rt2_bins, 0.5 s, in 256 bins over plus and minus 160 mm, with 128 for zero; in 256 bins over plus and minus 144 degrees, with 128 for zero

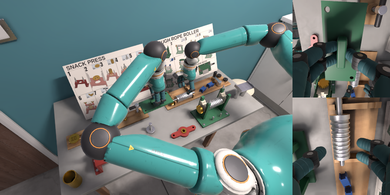R 525 35 100, 0 1 -100, 100 0 0, 45, tips 0 -32 145, 12 31 146, -12 31 146. L 446 249 205, 2 -2 -100, 100 0 2, 8, tips 0 13 145, 12 -12 146, -12 -12 146. Base. Camera 54 446 726, 61 -24 -75, -41 -91 -5

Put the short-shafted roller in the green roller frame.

0 129 128 117 128 128 128 164 128 128 128 128 128 128 128 128 128 128 128 128 128 128 128 255 128 128 128 128 128 128 128 128 128 128 128 128
